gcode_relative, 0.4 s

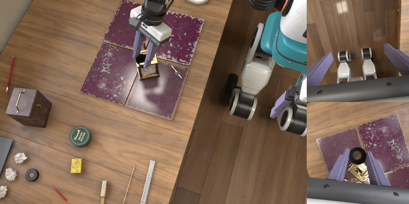R 317 -553 180, 32 -16 -93, -44 -90 0, 40. L 434 -77 331, 0 0 -100, 0 -100 0, 128. Camera 739 -314 1013, -33 -17 -93, -33 94 -6

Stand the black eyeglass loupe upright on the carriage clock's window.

T1 G91 G1 X-36.8 Y-2.9 Z-0.5 A0.0 B0.0 C0.0 S34.5
